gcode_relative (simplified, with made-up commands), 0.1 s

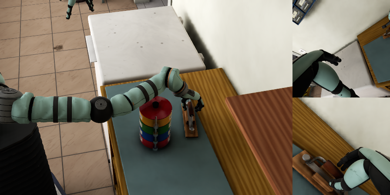R 709 -451 85, 0 0 -100, 82 -57 0, 32, tips 13 17 105, 18 61 105, 3 61 105. L 459 -67 427, 0 0 -100, -100 0 0, 81, tips 13 10 103, 18 -89 104, 3 -90 105. Base. Camera -45 -1180 1141, 42 58 -69, 81 -59 0

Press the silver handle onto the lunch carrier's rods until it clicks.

G4 P0
